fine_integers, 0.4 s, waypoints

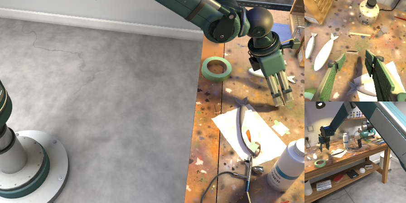R 1209 82 927, 46 3 -89, 25 -96 10, 76. Camera 903 -684 1742, -10 61 -78, 98 17 0
120931,8155,92745,29848,4241,7421,7569

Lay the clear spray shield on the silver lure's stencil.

122548,9157,91949,30726,4342,3872,7571
